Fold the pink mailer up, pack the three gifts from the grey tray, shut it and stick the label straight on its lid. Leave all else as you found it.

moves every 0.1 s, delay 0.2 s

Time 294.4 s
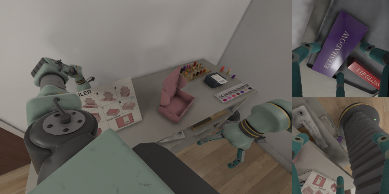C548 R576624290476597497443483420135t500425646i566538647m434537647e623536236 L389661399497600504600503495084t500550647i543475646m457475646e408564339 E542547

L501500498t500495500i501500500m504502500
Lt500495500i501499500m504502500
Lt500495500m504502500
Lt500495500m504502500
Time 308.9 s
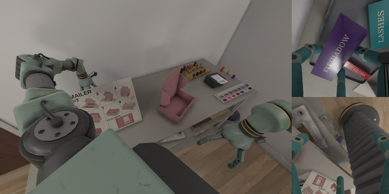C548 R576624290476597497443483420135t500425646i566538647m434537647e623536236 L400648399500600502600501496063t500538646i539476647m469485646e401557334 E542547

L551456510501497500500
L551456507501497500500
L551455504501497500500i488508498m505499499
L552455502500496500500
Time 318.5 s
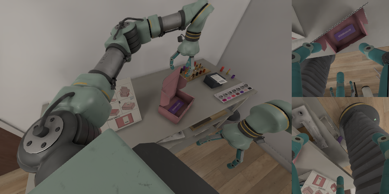C548 R575624290476597497443483420135t500425646i566538647m434537647e622536237 L547582376499600503568498573083t500549647i543475647m457475647e480539356 E542547

L438502526501476500500
L438503524501476500500
L437504523501476500500
L437505523500476499500
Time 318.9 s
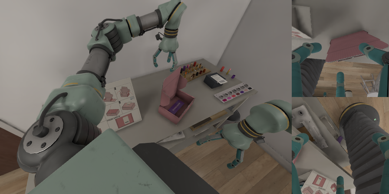C548 R575624290476597497443483420135t500425646i566538647m434537647e622536236 L526583386499600503544498590083t500549647i543475647m457475647e462540358 E542547

L437506522500476499500
L437507521500476499500
L437508519500475500500
L436510518501475500500
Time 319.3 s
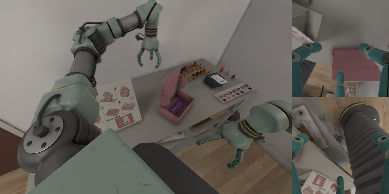C548 R575624290476597497443483420135t500425646i566538647m434537647e622536237 L504585395499600503517497599083t500549647i543475647m457475647e446543357 E542547

L437513516501474500500
L438518514501474500500
L441526509500473499500
L444534504500473499500
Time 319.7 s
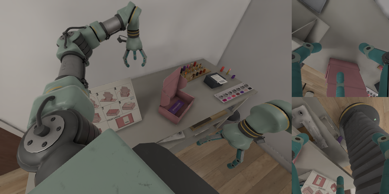C548 R576624290476597497443483420135t500425646i566538647m434537647e622536236 L482589402499600503487497599083t500549647i543475647m457475647e432546353 E542547

L449542498500473499500
L454546494500473500500
L459550491500474500500
L461552489499474500500
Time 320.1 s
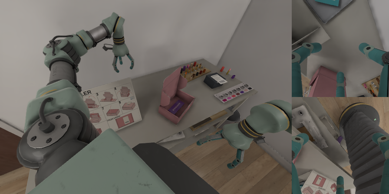C548 R576624290476597497443483420135t500425646i566538647m434537647e623536236 L463600405499600503456497590083t500549647i543475647m457475647e420551348 E542547

L462553489500475499500
L462553488500475499500
L462553488500475499500
L462553488499475499500
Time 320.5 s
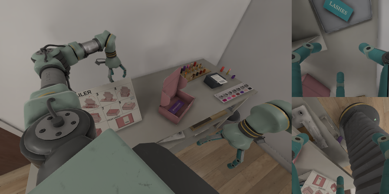C548 R576624290476597497443483420135t500425646i566538647m434537647e623536236 L449619402499600501431498572083t500549647i543475647m457475647e411556342 E542547

L462554489499474499500
L463552489500475499500
L468544490500479500500
L475533492500484500500
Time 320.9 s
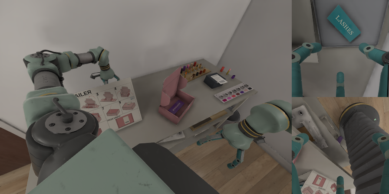C548 R576624290476597497443483420135t500425646i566538647m434537647e623536236 L436638399500600500412500548083t500549647i543475647m457475647e405558338 E542547

L486518495500491500500
L494508497
L499500498501499500500
hold
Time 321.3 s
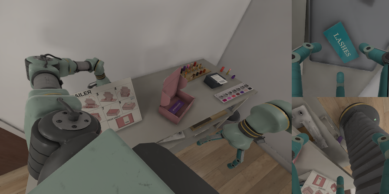C548 R576624290476597497443483420135t500425646i566538647m434537647e623536236 L427651397500600500404500528083t500549647i543475647m457475647e405560337 E542547

hold
hold
hold
hold
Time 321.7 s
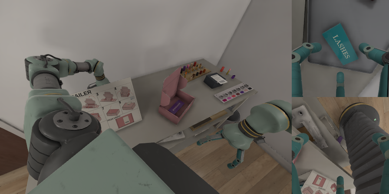C548 R576624290476597497443483420135t500425646i566538647m434537647e623536236 L426652397500600500404500528083t500549647i543475647m457475647e404560337 E542547

L501498498
L502498498
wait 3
L502508497500501502500t500499500i499501500m501501500
L504518496501501504500t500496499i494503499m506503499
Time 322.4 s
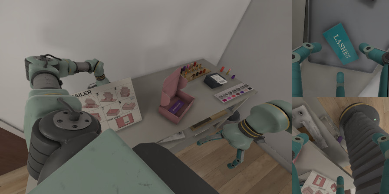C548 R576624290476597497443483420135t500425646i566538647m434537647e623536236 L427652396500600500404500528083t500549647i543475647m457475647e404560337 E542547

L504526495501501504500t500499500i499500500m501500500
L502526497t500495500i495503500m505503500
L500520498t500497500i497502500m503502500
L500512498t500495500i496503500m504503500
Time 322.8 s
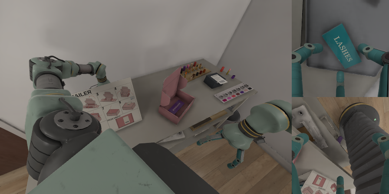C548 R576624290476597497443483420135t500425646i566538647m434537647e623536237 L427657396497600501404497529077t500547646i540477646m460477646e406562338 E542547

L500504498t500495500i496503500m504503500
L500500498t500495500i496502500m504502500
Lt500501500i496502500m500500501
Li496503500m499500500
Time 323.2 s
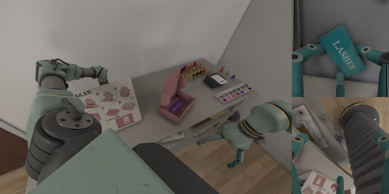C548 R576624290476597497443483420135t500425646i566538647m434537647e623536236 L427663396496600501404496529069t500543646i537479646m464479646e408565339 E542547

Li496503500
Li496503500
Li496503500
Li496503500
Li496503500
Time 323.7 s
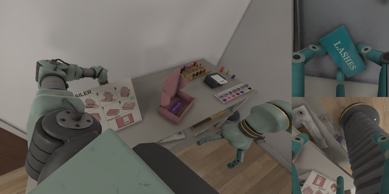C548 R576624290476597497443483420135t500425646i566538647m434537647e623536236 L427663396496600501404496529067t500545647i533480647m463479647e408565339 E542547

Li495503500
hold
Li495504499
Lt500499500i495504499
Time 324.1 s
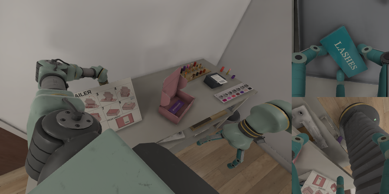C548 R576624290476597497443483420135t500425646i566538647m434537647e623536237 L427663396496600501404496529067t500545647i531481647m463479647e408565339 E542547

Li495504499
Lt500499500
Lt500499500i495504500
L500495499t500499500
